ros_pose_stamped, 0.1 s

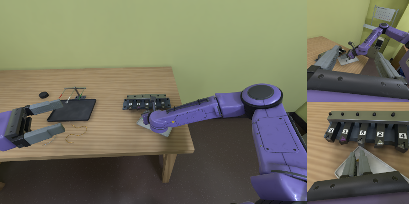R 597 -95 35, 77 11 -63, 14 -99 1, 12. L 420 191 311, 27 -96 -7, -96 -27 3, 94. Camera 130 -19 598, 69 -16 -71, -23 -97 0
right_pose: {position: {x: 0.5972, y: -0.0950, z: 0.0350}, orientation: {x: -0.899, y: -0.066, z: -0.431, w: 0.029}}
right_gripper: {position: 0.0120}
left_pose: {position: {x: 0.4203, y: 0.1911, z: 0.3108}, orientation: {x: 0.588, y: -0.434, z: 0.538, w: 0.419}}
left_gripper: {position: 0.0940}

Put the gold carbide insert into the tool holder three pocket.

right_pose: {position: {x: 0.6043, y: -0.0795, z: 0.0629}, orientation: {x: -0.898, y: -0.086, z: -0.431, w: 0.038}}
right_gripper: {position: 0.0000}
left_pose: {position: {x: 0.4201, y: 0.1911, z: 0.3109}, orientation: {x: 0.588, y: -0.434, z: 0.538, w: 0.419}}
